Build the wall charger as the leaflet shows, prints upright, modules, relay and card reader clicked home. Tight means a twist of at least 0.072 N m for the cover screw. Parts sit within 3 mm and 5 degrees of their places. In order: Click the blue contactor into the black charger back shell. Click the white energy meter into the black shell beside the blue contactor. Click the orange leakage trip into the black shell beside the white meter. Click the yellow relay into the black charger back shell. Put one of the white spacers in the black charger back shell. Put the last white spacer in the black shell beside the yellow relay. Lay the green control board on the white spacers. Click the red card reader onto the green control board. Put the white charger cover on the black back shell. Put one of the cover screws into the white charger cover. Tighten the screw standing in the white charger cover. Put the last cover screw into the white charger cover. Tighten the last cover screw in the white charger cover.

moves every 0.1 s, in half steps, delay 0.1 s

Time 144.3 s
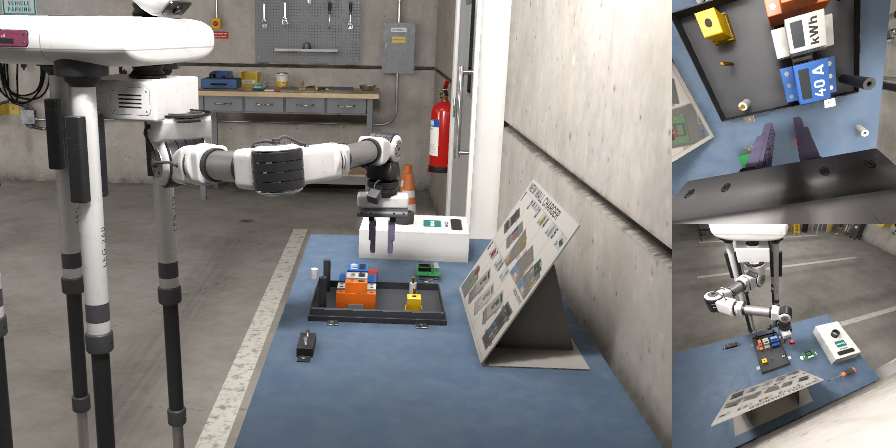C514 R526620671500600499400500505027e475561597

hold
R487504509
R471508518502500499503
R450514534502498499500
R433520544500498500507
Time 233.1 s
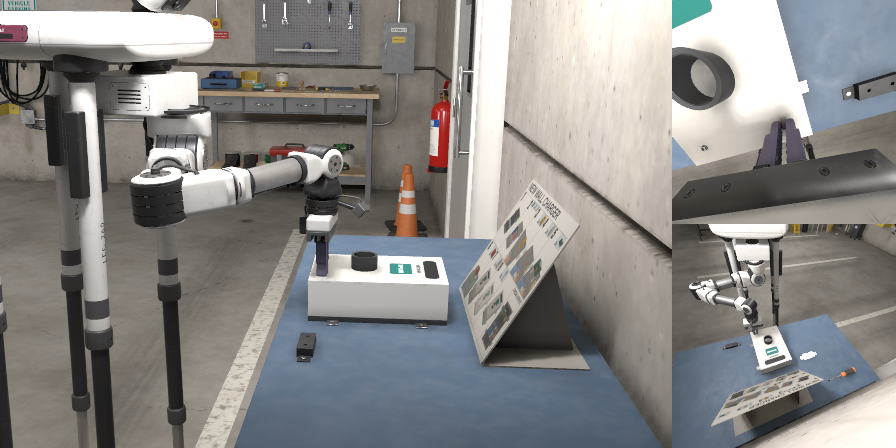C514 R494622635500600500466500406008e426571576

R500500497500618500500
R500498497500618500500
R500498497500618500500
R500498497500618500500e501502502
R499498496498618501500
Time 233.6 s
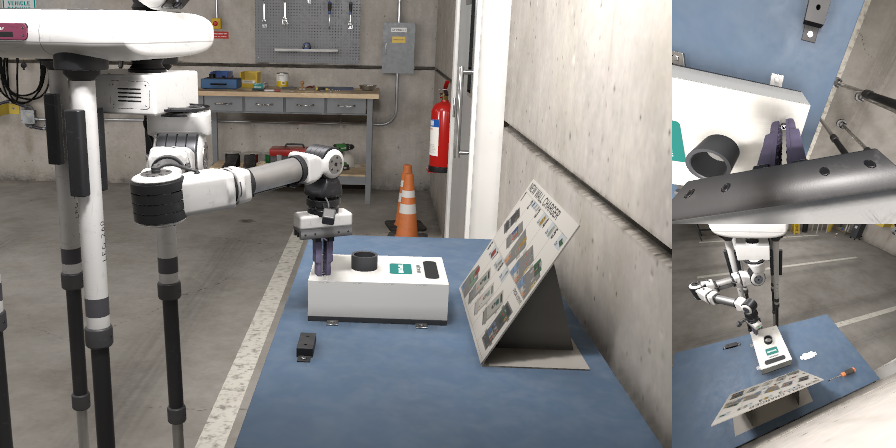C514 R494622635500600500402500483008e426571577

R499498496500618500500
R499498496501618502500
R498498497500618503500
R498498497500618503500
R498498497498618501500
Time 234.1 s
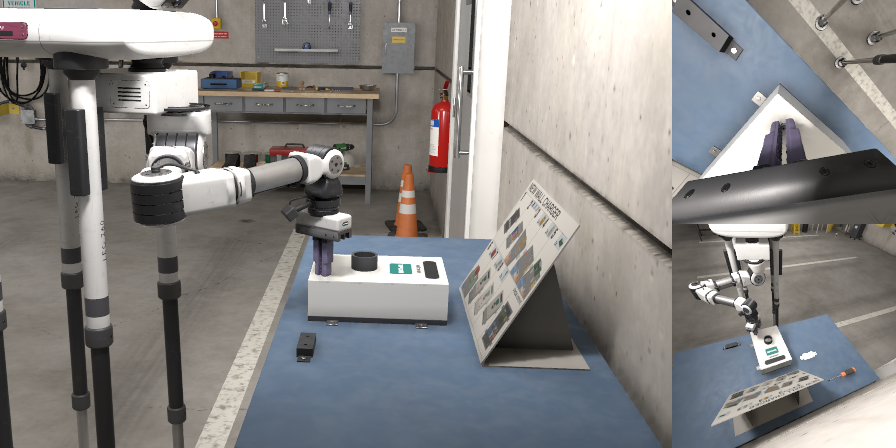C514 R494622635500600501428500569008e426570576

R498498497498618501500e499500498
R498498497500618503500
R496498498501618502500
R496498498501618502500
R496498498501618502500e498500501
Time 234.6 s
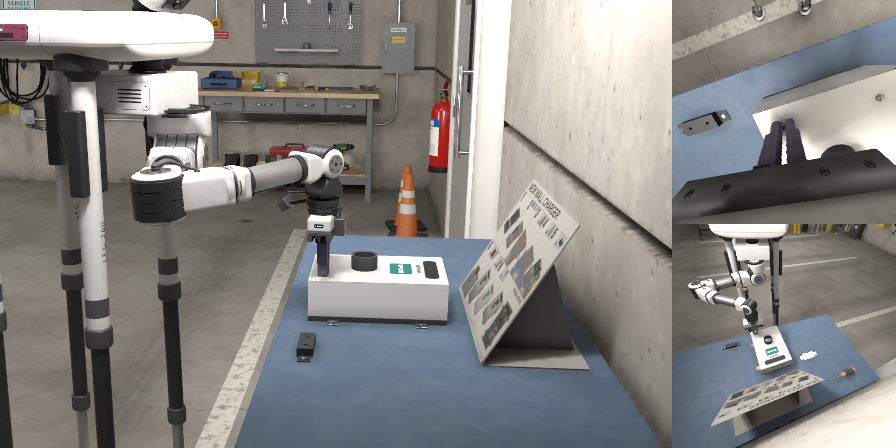C514 R494622635501600500524499597008e425570576

R497498500500616503500
R497498500500616503500
R497498500501618502500
R497498500501618502500
R497498500501618502500
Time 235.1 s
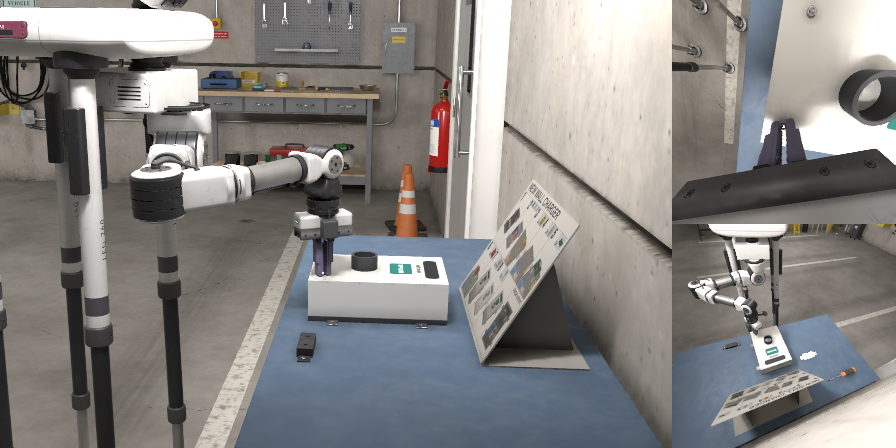C514 R494622634500600500598500518008e425568576

R498498501501618502500
R498498501501610502510e499500498
R500498500501570502500
R500498500500528500500
hold
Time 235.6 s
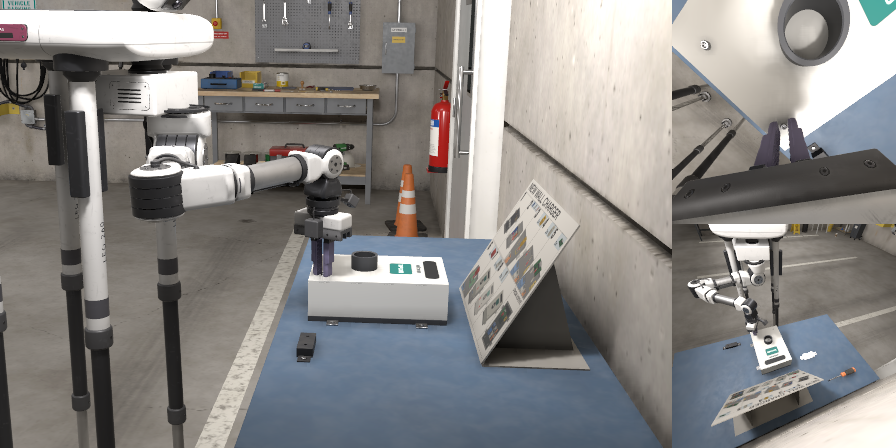C514 R494622634500600500585500447018e425568576

R498500501500492500500
R500500500500454500500
R500500500500412500500
R500500500500388500500
R500500500500382500500e504510502
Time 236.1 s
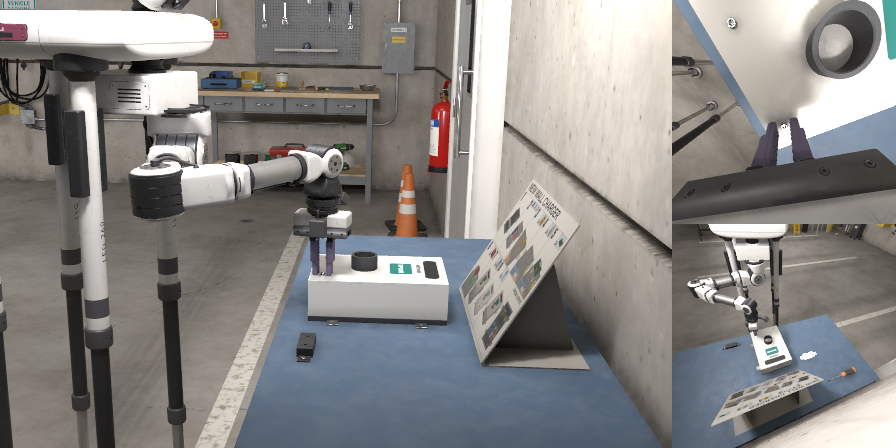C514 R494622634500600500600500496018e425568576

R500500500500382500500
R500502500499382498500
R500500500499382498500
R500500500499382498500
R500500500500382500500
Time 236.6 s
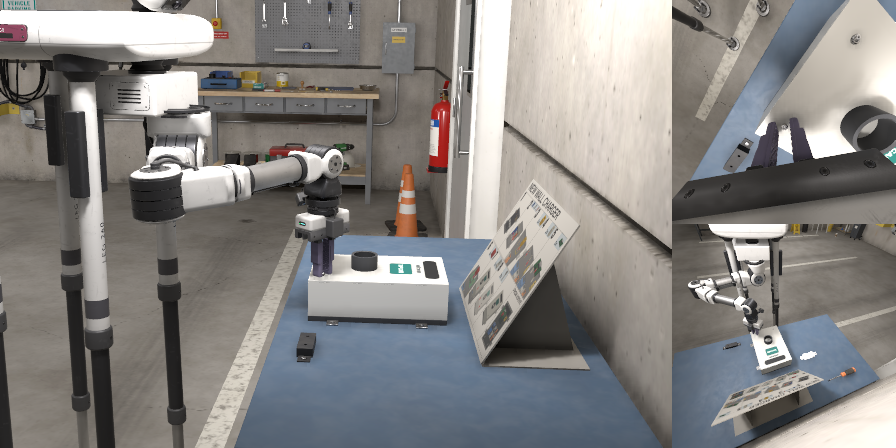C514 R494622634500600500553500585018e425569576

R500500500500382500500e500508500
R500500500500382500500
R500500500499384498500
R500502500499384498500
R500500500499382498500e500508500
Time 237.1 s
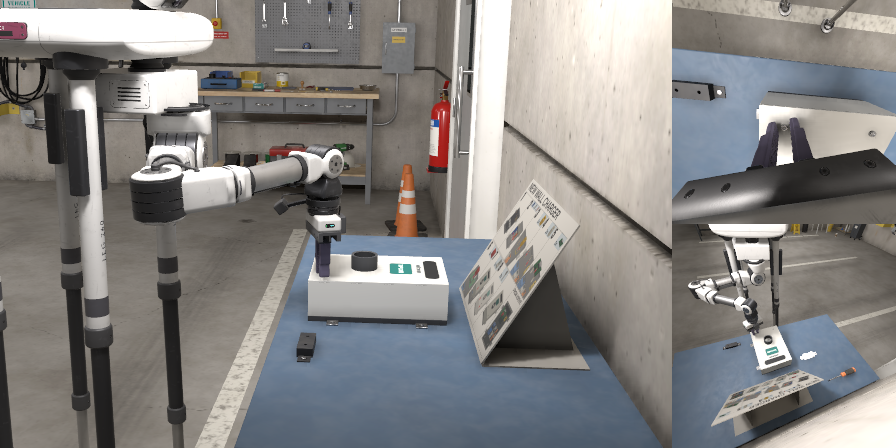C514 R494622634500600500463500593018e426569576

R500500500500382500500
R500500500500382500500
R502498499500382500500
R500500500500382500500
R500500500500382500500
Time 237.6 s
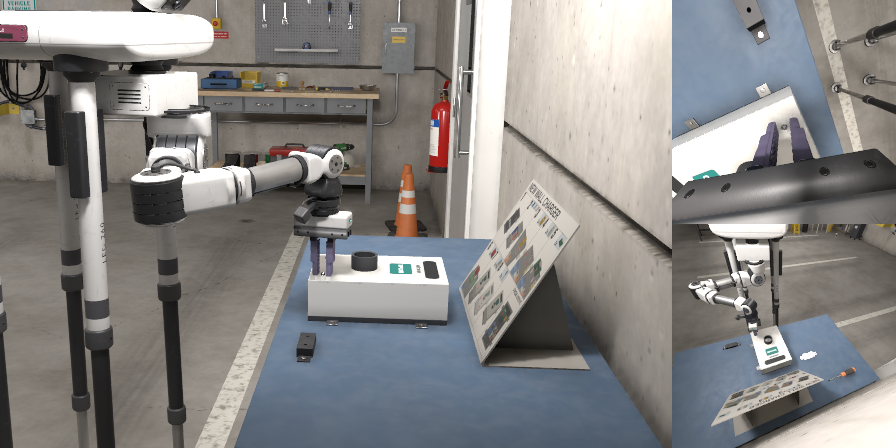C514 R494622634500600500401500514018e426570576

R500500500499382498500e501508502
R500500500499384498500
R500500500500384500500
R500500500500382500500
R500500500500382500500
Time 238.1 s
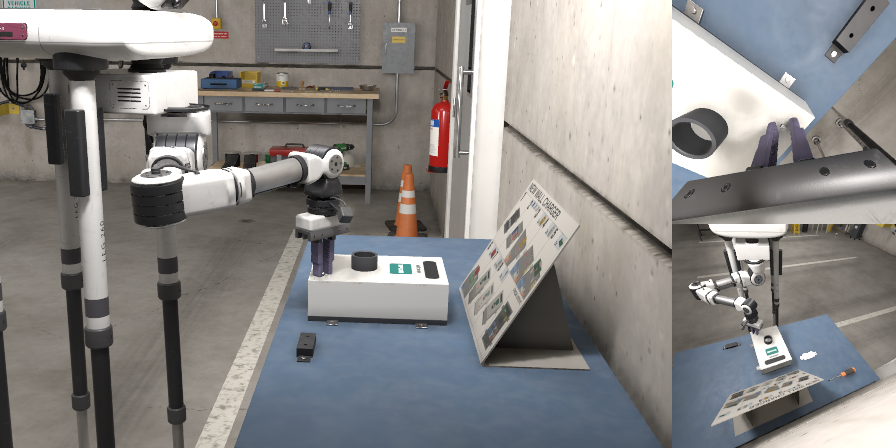C514 R494622634500600500446500416018e426571576

R500500500500382500500e499506498
R500500500500382500500
R500500500499382498500
R500498500499390498500
R500500500500430500500
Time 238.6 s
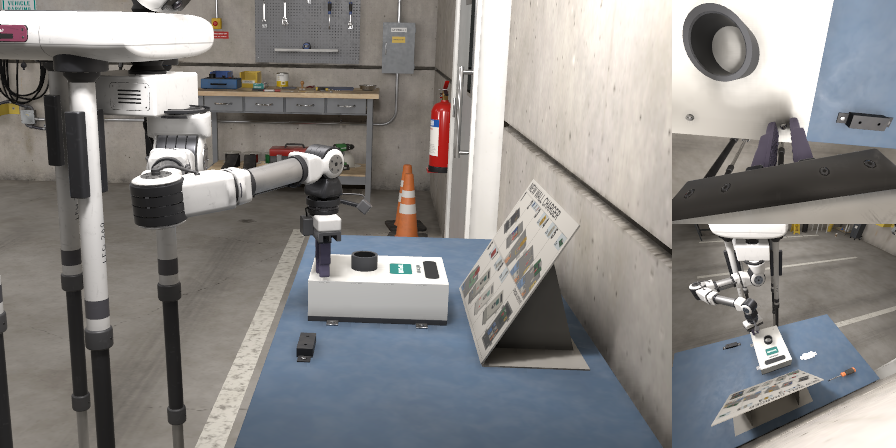C514 R494622634500600500545500411018e426571576

R500500500500472500500
hold
R500500500500500500482
hold
hold
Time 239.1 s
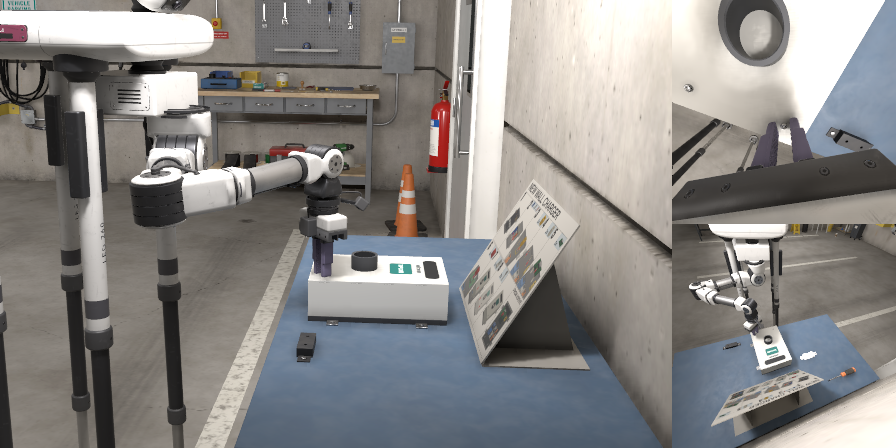C514 R494622634500600500556500417012e426571576

hold
hold
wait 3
R500500500500546500500e500502500
R500500500500592500500
R499500498500616500500e497502500
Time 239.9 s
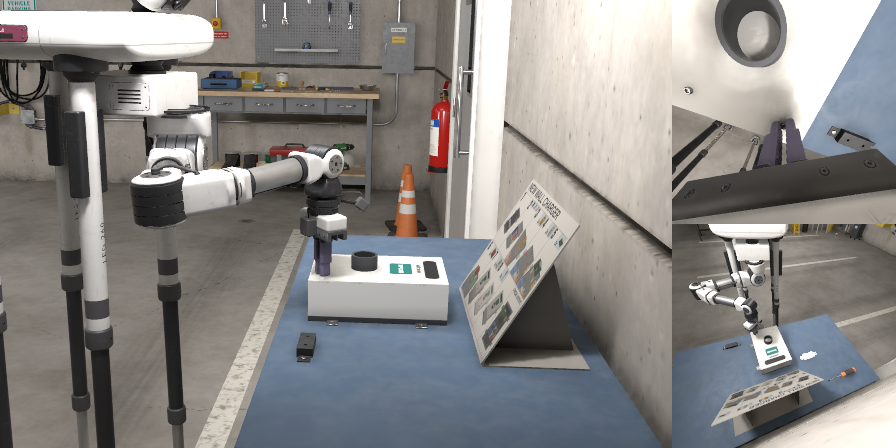C514 R494622635500600500537500407007e426571576

R499500498500618500500
R500500497501618502500
R500500497501618502500e501502502
R500500497500618500500
R500500497500618500500
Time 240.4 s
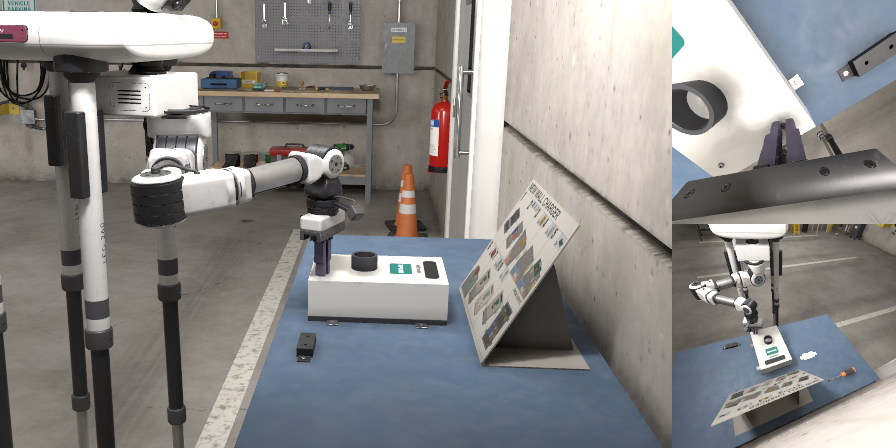C514 R494622635500600500438500421007e426571577

R500500497500618500500
R500500497500618500500
R499500498498618501500
R498500497500618503500
R498500497501618502500e497502500
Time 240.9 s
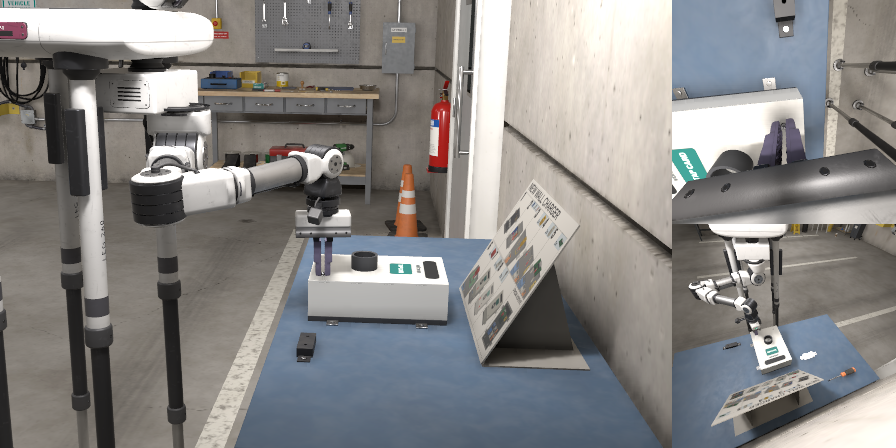C514 R494622635500600500400500504007e426570576

R498500497501618502500
R498500497500618503500
R498500497500618503500e500498500
R498500497498618501500
R498500497498618501500
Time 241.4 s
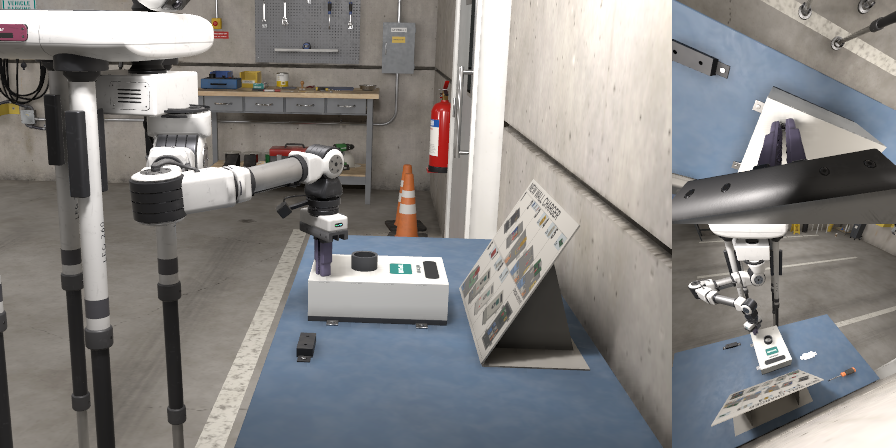C514 R494622635500600501453500588007e425570576

R498500497500618503500
R496500498501618502500
R497500500501618502500
R497500500501616502500e500500500
R497500500500616503500
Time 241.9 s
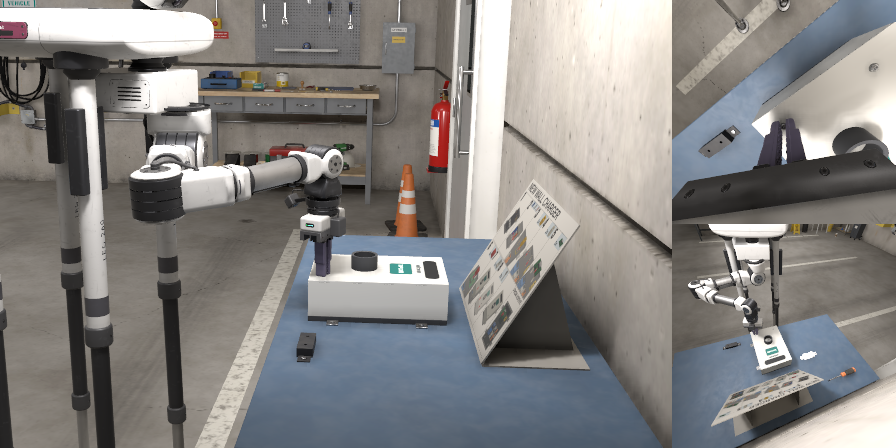C514 R494622634501600500562499579008e425569576

R497500500500618503500e502498499
R497498500501618502500
R497498500501618502500
R499498498501618502500
R499498498501610502510e502500499
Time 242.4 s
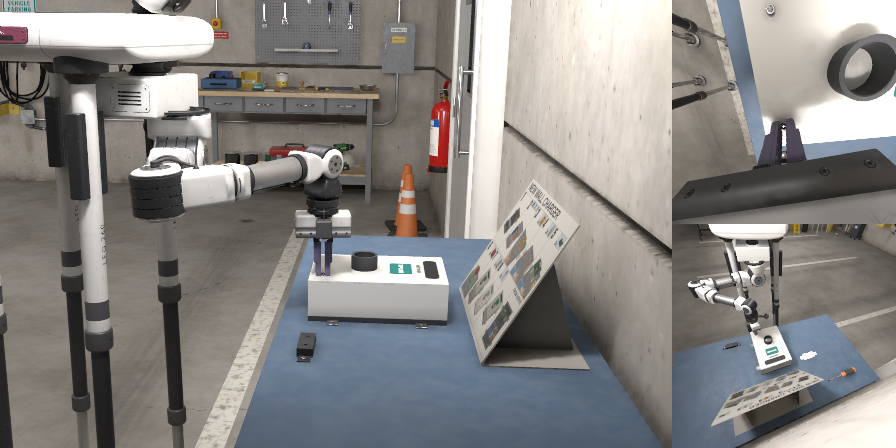C514 R494622634500600500600500497007e425568576

R499498498501572502500
hold
R500498500498504501500
hold
hold
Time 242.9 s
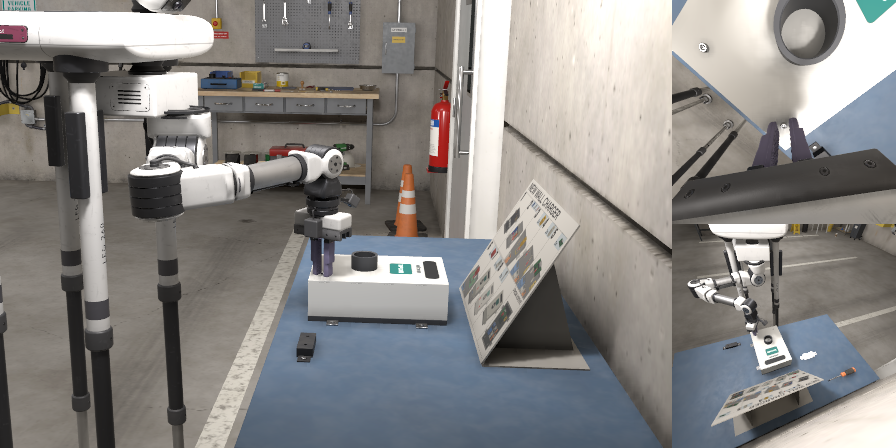C514 R494622634500600500585500447017e426567576

R500502500500492500500
R500500500500454500500
R500500500500410500500
R500500500500388500500
R500500500500384500500
